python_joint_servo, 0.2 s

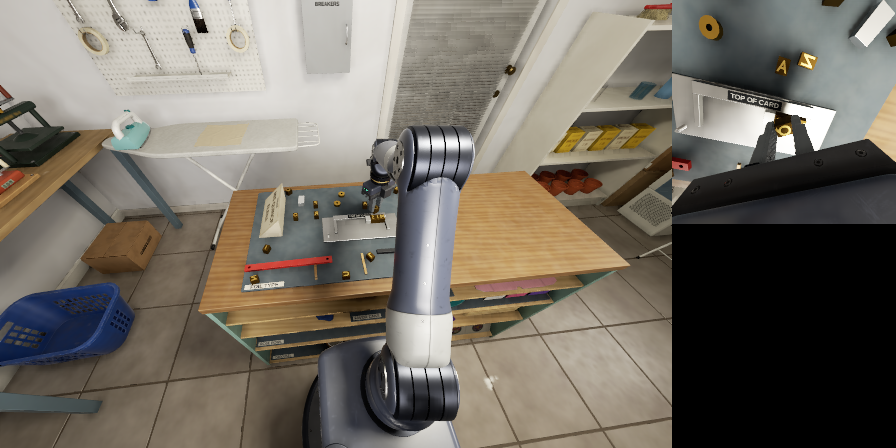R joints 7 45 68 0 67 -36, 591 -63 80, 0 0 -100, 49 -87 0, 23. Torso joints 512. Base. Head -6 49. Camera 19 145 655, 66 -7 -75, -11 -99 0
arm.servo_j([0.121, 0.788, 1.191, 0.005, 1.163, -0.634])
arm.gripper.move(0.023)
torso.move(0.512)
base.move(0.000, 0.000, 0.000)
head.move(-0.111, 0.849)

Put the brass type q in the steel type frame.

arm.servo_j([0.084, 0.767, 1.227, 0.004, 1.150, -1.023])
arm.gripper.move(0.011)
